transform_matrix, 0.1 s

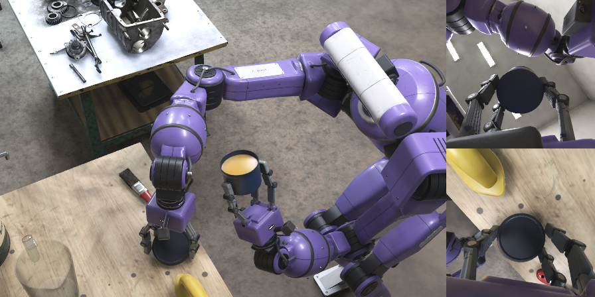R 714 11 25, 7 7 -99, 66 -76 0, 91. L 533 17 185, 12 -42 90, 93 36 4, 83. Camera 992 798 1335, -30 -58 -76, -88 47 0
right matrix: 0.752 0.655 0.073 0.714 0.652 -0.755 0.068 0.011 0.100 -0.004 -0.995 0.025; gripper: 0.091
left matrix: 0.339 0.933 0.124 0.533 -0.833 0.358 -0.421 0.017 -0.437 0.040 0.899 0.185; gripper: 0.083

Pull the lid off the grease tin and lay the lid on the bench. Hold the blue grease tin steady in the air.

right matrix: 0.752 0.655 0.074 0.714 0.652 -0.755 0.069 0.011 0.101 -0.004 -0.995 0.018; gripper: 0.081
left matrix: 0.339 0.933 0.122 0.532 -0.834 0.358 -0.420 0.016 -0.436 0.040 0.899 0.186; gripper: 0.073
